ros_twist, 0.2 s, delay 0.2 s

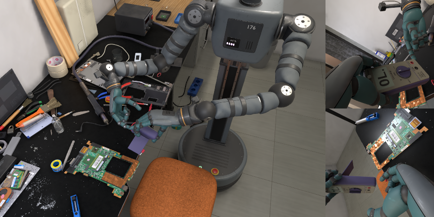R 428 -325 130, 22 96 -17, 68 -27 -68, 46, tips 15 5 124, 15 89 125, 6 43 74, -10 40 66, -22 39 60. L 517 -233 175, 41 -43 -81, -3 88 -48, 57, tips 17 -13 127, 26 -91 128, 2 -79 129, -13 -73 120, -34 -111 98. Camera 1020 -11 907, -64 -21 -74, -32 95 1

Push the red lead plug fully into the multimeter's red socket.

right_twist: {linear: {x: 0.011, y: -0.013, z: -0.001}, angular: {x: -0.02, y: -0.29, z: 0.08}}
right_gripper: {position: 0.046}
right_thumb: {thumb_x: 0.000, thumb_y: 0.000, thumb_z: 0.000}
right_index: {index_x: 0.000, index_y: 0.000, index_z: 0.000}
right_middle: {middle_x: 0.000, middle_y: 0.000, middle_z: 0.000}
right_ring: {ring_x: 0.000, ring_y: 0.000, ring_z: 0.000}
right_little: {little_x: 0.000, little_y: 0.000, little_z: 0.000}
left_twist: {linear: {x: 0.000, y: 0.000, z: 0.000}, angular: {x: 0.00, y: 0.00, z: 0.00}}
left_gripper: {position: 0.043}
left_thumb: {thumb_x: 0.000, thumb_y: 0.000, thumb_z: 0.000}
left_index: {index_x: 0.000, index_y: 0.000, index_z: 0.000}
left_middle: {middle_x: 0.000, middle_y: 0.000, middle_z: 0.000}
left_ring: {ring_x: 0.000, ring_y: 0.000, ring_z: 0.000}
left_little: {little_x: 0.000, little_y: 0.000, little_z: 0.000}
